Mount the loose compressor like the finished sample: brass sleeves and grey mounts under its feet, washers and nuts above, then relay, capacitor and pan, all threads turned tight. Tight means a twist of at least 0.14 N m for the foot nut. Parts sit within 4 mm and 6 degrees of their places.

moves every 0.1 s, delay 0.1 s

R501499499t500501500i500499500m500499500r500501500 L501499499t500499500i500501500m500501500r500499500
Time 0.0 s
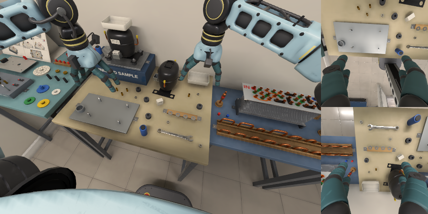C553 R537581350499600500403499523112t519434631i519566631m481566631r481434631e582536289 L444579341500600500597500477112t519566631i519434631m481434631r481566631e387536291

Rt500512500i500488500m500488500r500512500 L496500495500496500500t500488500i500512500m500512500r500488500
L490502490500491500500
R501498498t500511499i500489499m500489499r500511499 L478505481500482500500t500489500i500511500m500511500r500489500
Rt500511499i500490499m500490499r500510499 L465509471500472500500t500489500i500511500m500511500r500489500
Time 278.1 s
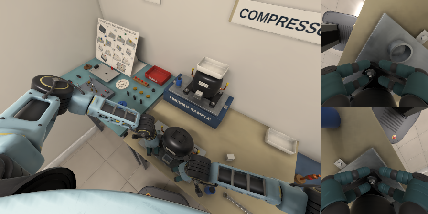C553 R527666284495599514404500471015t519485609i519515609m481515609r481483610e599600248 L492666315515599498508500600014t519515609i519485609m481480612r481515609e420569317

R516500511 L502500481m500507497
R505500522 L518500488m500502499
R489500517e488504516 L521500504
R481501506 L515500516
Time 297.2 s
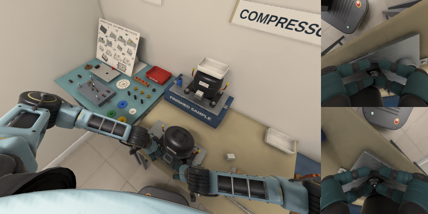C552 R529667286500596529400500499015t519485609i519515609m481510606r481489606e602597255 L493667313528595514458499591014t519515609i519485609m481490608r481510609e412577311

L500517505499526502500
L500516505499528503500e513491511
L500516505499530503500e516489513
L500515506499530503500
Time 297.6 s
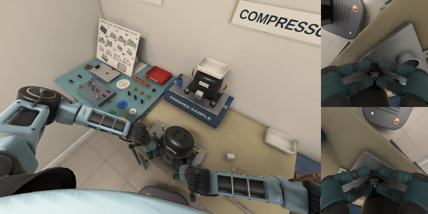C552 R529667287500596529400500499015t519485609i519515609m481510606r481489606e602597255 L493667314531595506484499599014t519515609i519485609m481490606r481511607e412574313

L500515506499530503500
L500515505499529503500
Rm500501504 L500515504499521503500
L500515503499513503500
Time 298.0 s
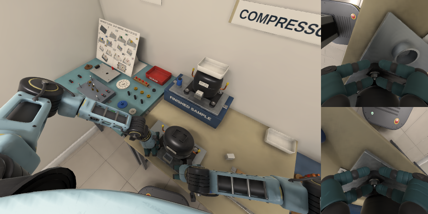C552 R529667287500596529400500499015t519485609i519515609m481510606r481489606e602597255 L493667315531595497512499599014t519515609i519485609m481490606r481511606e415569316

hold
hold
hold
hold
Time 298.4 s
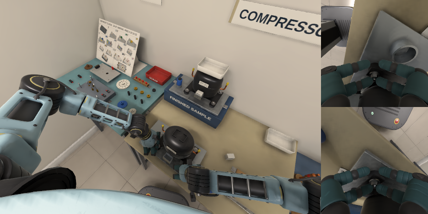C552 R529667287500596529400500499015t519485609i519515609m481510606r481489606e602597255 L493667316531595494522499598014t519515609i519485609m481489606r481511606e417568317

Rr500499503 L500511501m500506500r500494501
L500507501m500502500r500498500
L500504501500501503500m500499500r500501500
L500501501
Rm500500504 L500500501
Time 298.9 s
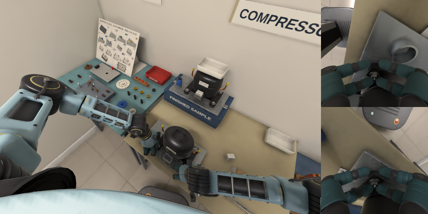C552 R529667286499596529400500499015t519485609i519515609m481511606r481489606e602597255 L493667315529595493522500598014t519515609i519485609m481489605r481511605e417568317

Lm500500501
hold
L501500501m500500501
hold
L501499500
Rr500498504 L501498500
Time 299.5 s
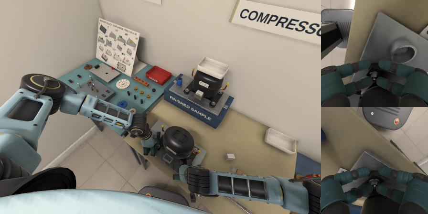C552 R529667286500596529400500499015t519485609i519515609m481511606r481489606e602597254 L493667315528596493523500597014t519515609i519485609m481488606r481511606e417568317

Rm500500505 L501495500
L501494501m500498501r500502501
L501493501r500503502
Lm500497502r500503502
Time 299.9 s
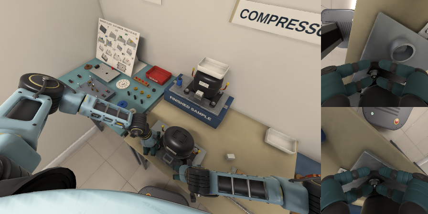C553 R529667286499596529400500499015t519485609i519515609m481510606r481489606e602597254 L493666315528596493523500597014t519515609i519485609m481488607r481512606e417567317

Lr500502502
hold
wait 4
L502501501
hold
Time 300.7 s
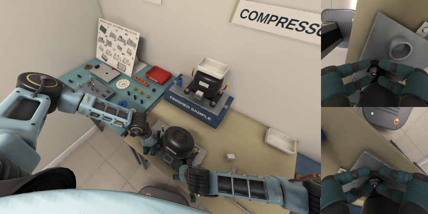C553 R529667286500596529400500499015t519485609i519515609m481510605r481489606e602597254 L493664315528596493523500597014t519515609i519485609m481485609r481515609e416566317

Rm500501506
hold
hold
R505500502498500500500t500489501i500510501m500516508r500484506 L496492501500502501500e497491501
R509492504498495500500t500488503i500512503m500523511r500478509 L489483502500504502500
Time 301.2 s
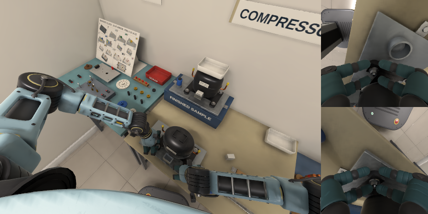C553 R529667286499596529400500499015t519484610i519516609m481510606r481488606e602597254 L493664315528596493523500597014t519515609i519485609m481485609r481515609e416567317

R519487507496478500500t500490502m500525509r500480506 L474472503501510503500
R528487509495458499500t500496501r500493501 L459465504501514505500e463476484
R536489511494443499500m500502498r500501498 L448460504502518506500e454474476
R541492513494436498500m500496496 L443457504502520507500
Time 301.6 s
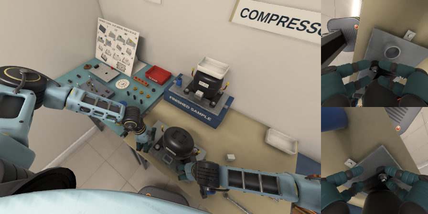C553 R534664287493597524404500472038t518473612i519527612m481533616r481471613e606590253 L483656316524597492533500594014t519515609i519485609m481485609r481515609e409560314

R545494516495433497500m500494495 L442457504503522507500e453480464
R552497518496432496500m500489492 L443457505503522507500e454486458
R551498519497431496500m500493494 L444457506503522507500
R547496518498431496500m500498499 L442457506503522507500
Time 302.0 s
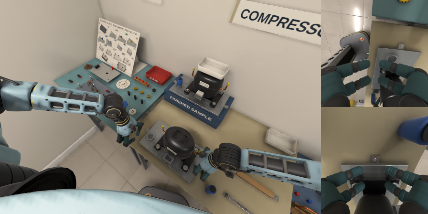C553 R548663292484598509448499415038t518472612i519527612m481528612r481473612e616575254 L465642318515598491553499585014t519515609i519485609m481485609r481515609e394554303

R543494516499431495500m500501500 L439457505504522506500
R542494515500430495500m500501501 L438456504504522506500
R543495515501430494500e501482509 L438457504504521506500
R544496515503430495500 L439457505505521506500
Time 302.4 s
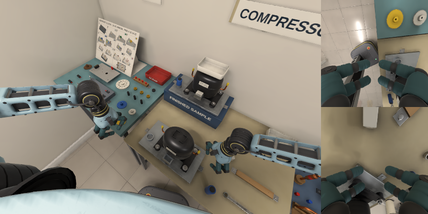C553 R562661297487599496521499402038t518472612i519527612m481527611r481473612e618567255 L446628320508599493572499570014t519515609i519485609m481485609r481515609e382552286

R545496515504430495500 L441457505505521506500
R545496515505430496500 L443460504505521505500
R544496515506431497500 L453473503504517505500
R541498513506434498500 L465488502503512504500
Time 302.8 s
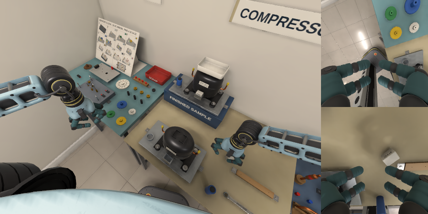C553 R575660301495600494577500436038t518472612i519527612m481527612r481473612e619563256 L430616322502600498584499554014t519515609i519485609m481485609r481515609e375554269

R533504510505448498500 L479497501502507503500
R522510507503464499500e500498501
R513510503
R506507501501491500500
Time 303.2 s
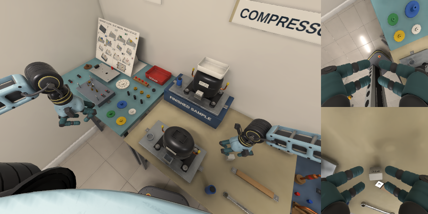C553 R586661305500600498600500492038t518472612i519527612m481527612r481473612e620561254 L421613323499600500589500545014t519515609i519485609m481485609r481515609e374555263

hold
hold
hold
L500500499
hold
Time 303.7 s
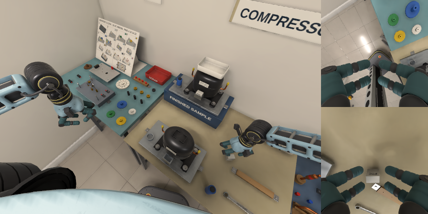C553 R587662305500600498600500500038t518472612i519527612m481527612r481473612e620561255 L421613323499600501590501544014t519515609i519485609m481485609r481515609e374555262

hold
L500499498
L499499498
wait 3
R498507499
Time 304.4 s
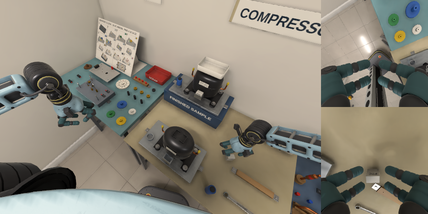C553 R587662305500600498600500500038t518472612i519527612m481527612r481473612e620561255 L420613323499600501590501544014t519515609i519485609m481485609r481515609e374555262

R496515499
R496519499
R498517499
R499512499
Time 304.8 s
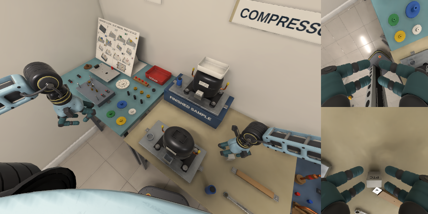C553 R586667305500600498600500500038t518472612i519527612m481527612r481473612e619562256 L420613323499600501590501544014t519515609i519485609m481485609r481515609e374555262

hold
hold
hold
hold
Rt500503497i500497497m500497497r500503497
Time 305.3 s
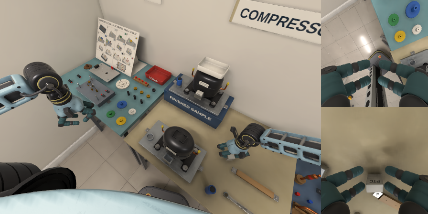C553 R586669305500600498600500500038t518472612i519527612m481527612r481473612e618564257 L420613323499600501590501544014t519515609i519485609m481485609r481515609e374555262

Rt500507497i500493497m500497498r500503498
Rt500503498i500498498m500497498r500503498
Rt500504499i500498499m500496499r500504499
Ri500497500r500504500
Rt500501500i500499500m500500499r500500499
Rt500501499i500496498m500497498r500503498
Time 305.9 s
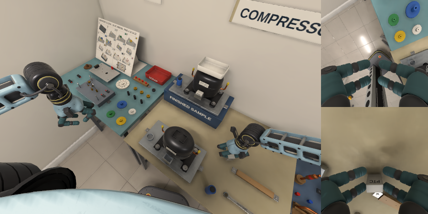C553 R586669305500600498600500500027t518479609i519522609m481524610r481477610e618564257 L420613323499600501590501544014t519515609i519485609m481485609r481515609e374555262

Rt500504497i500493495m500492495r500508495
Rt500507496i500489493m500488493r500512493
Rm500488493r500512493
Rt500503498i500496498m500490495r500510495
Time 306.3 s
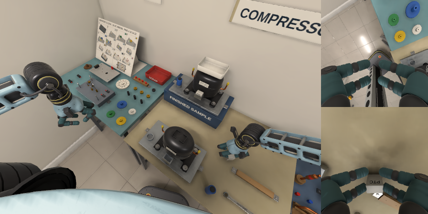C553 R586669305500600498600500500014t518483607i519514604m481523608r481478608e618564257 L420613323499600500590501544014t519515609i519485609m481485609r481515609e374555262

Rt500496502i500508505m500497501r500502501
R500498498i500509506r500503501
R498490497m500496501
R493481494500499500500m500495499r500505499
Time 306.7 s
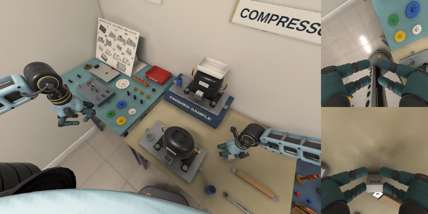C553 R586669305500600498600500500021t518481608i519518608m481523610r481477610e618564257 L420613323499600500590501544014t519515609i519485609m481485609r481515609e374555262

R478476484500496500500m500494499
R464474473500492500500m500494498r500506499
R451475464500489500500m500493498r500506498
R446476460500487500500m500493496r500507497
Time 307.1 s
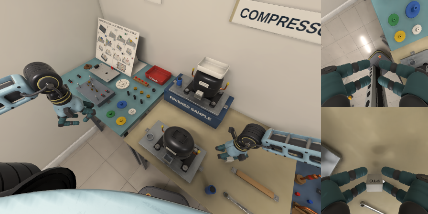C553 R579662300500600499600500505024t518480609i519520609m481523611r481477611e619561255 L420613323499600500590501544014t519515609i519485609m481485609r481515609e374555262

R442478459499487500500e496498510
R442479460499485500500m500492496r500508496e492498518
R444481463499477501500m500492495r500508495e488500524 Le501503500
R447483467499467501500r500509495
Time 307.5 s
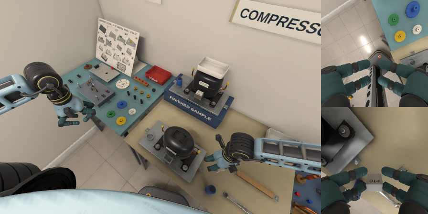C553 R561655288501600499598500520024t518480609i519520609m481522611r481477611e619561257 L420613323499600500590501544014t519515609i519485609m481485609r481515609e374555262

R451485472499454501500m500491494r500509494
R455487476499443501500r500510494
R457489479499435502500
R458490481499432502500m500490494r500510494e465492541
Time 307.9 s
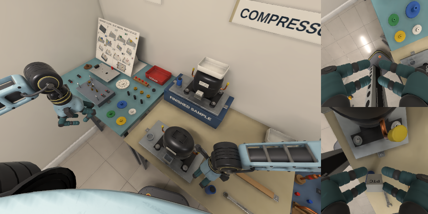C553 R547650280501600499581500558024t518480609i519520609m481522610r481478610e613561266 L420613323499600501590501544014t519515609i519485609m481485609r481515609e375556262

R458491484499431502500
R459491487500431501500m500489493r500511493
R460492491500431501500
R461493498499432501500
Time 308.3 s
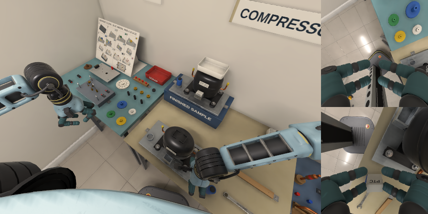C553 R532647275501600499510501599024t518480609i519520609m481522610r481478610e601559280 L420614323499600500590501544014t519515609i519485609m481485609r481515609e375556262

R457494511499439501500m500488493r500512493 L501499498
R452495525499447501500
R450495539500455502500r500512492
R453497546500462502500m500487492r500513492
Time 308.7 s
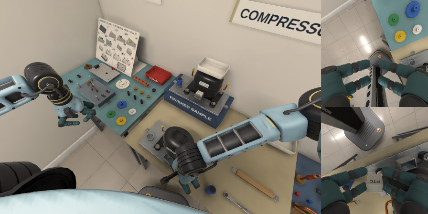C553 R520646278501600498452502588024t518480609i519520609m481522610r481478610e586555290 L421614323499600501590501544014t519515609i519485609m481485609r481515609e375556262

R463503541500471502500
R475509530500480501500
R487509516m500486491
R495506507501495501500r500514491
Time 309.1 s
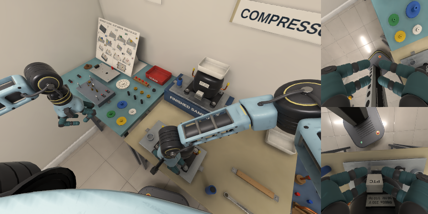C553 R506647291501600498423502564024t518480609i519520609m481522610r481478610e574555294 L421614323499600500590501544014t519515609i519485609m481485609r481515609e375556262

R499502502
Rm500485491
Rr500515491
hold
Rm500484490r500515490
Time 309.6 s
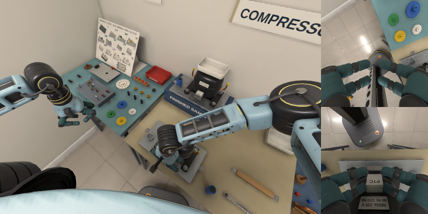C553 R505648293500600498421501562024t518480609i519520609m481522610r481478610e572556294 L421613323499600501590501544014t519515609i519485609m481485609r481515609e375556262

Rr500516490
hold
R502499499
Rm500483489
Rr500517489
hold
Rm500482489
hold
Rm500482488r500518488
R500500497503500500500
R498500495507499499500
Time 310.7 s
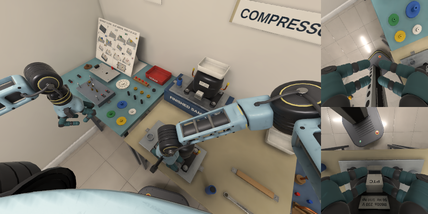C553 R506648293500600498421501562024t518480609i519520609m481522610r481478610e573556294 L421614323499600500590501544014t519515609i519485609m481485609r481515609e375556262

R498501494511499499500m500481488r500519488
R498502494513499499500m500481487r500519487
R499502496512500500500
R500501497508500500500
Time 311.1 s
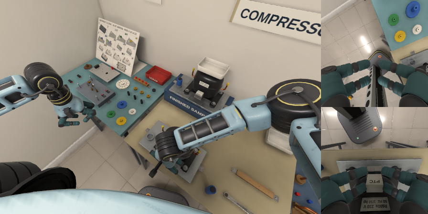C553 R505648292501600508421496561024t518480609i519520609m481522610r481478610e570555295 L421614323499600500590501544014t519515609i519485609m481485609r481515609e375556262

Rm500480487r500520487
hold
Rm500480486r500520486
hold
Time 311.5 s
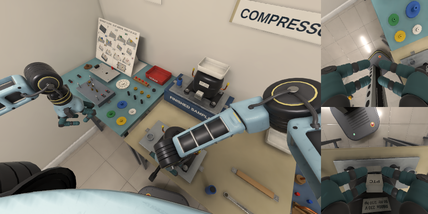C553 R505649292501599515421492561024t518480609i519520609m481522610r481478610e569555295 L421614323499600500590501544014t519515609i519485609m481485609r481515609e375556262

Rr500521486
R501500499
R501502500m500479485r500521485
hold
R501503499
R501502498
R501501496m500478484r500522484
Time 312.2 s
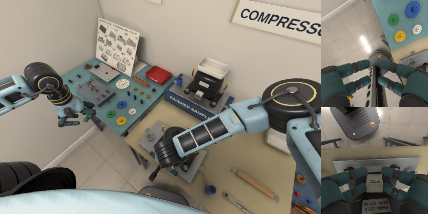C553 R505649292501599515421492561024t518480609i519520609m481522610r481478610e569555295 L421614323499600500590501544014t519515609i519485609m481485609r481515609e375556262

R501500496
R501500496
R501501497499500500500
R501502498498500500500r500522483
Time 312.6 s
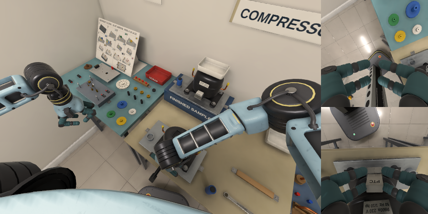C553 R505650291501599515421492561024t518480609i519520609m481522610r481478610e569555295 L421614323499600500590501544014t519515609i519485609m481485609r481515609e375556262

R501502499496500500500m500477483r500523483
R501502500494500500500
R501502500494500500500
Rr500523482
